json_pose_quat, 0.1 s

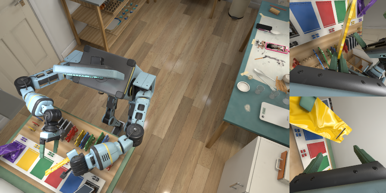R 628 -74 269, 82 21 -53, 55 -2 84, 98. L 591 58 254, -22 -56 -80, -46 -67 59, 5. Base. Camera 726 548 1417, -47 -21 -86, -38 92 -1
{"right": {"position": [0.628, -0.074, 0.269], "rotation": [0.265, 0.588, 0.648, 0.405], "gripper": 0.098}, "left": {"position": [0.591, 0.058, 0.254], "rotation": [0.313, 0.913, -0.261, -0.030], "gripper": 0.005}, "base": [0.000, 0.000, 0.000]}

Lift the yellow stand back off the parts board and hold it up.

{"right": {"position": [0.625, -0.047, 0.279], "rotation": [0.279, 0.534, 0.688, 0.406]}, "left": {"rotation": [0.314, 0.912, -0.261, -0.029], "gripper": 0.000}}
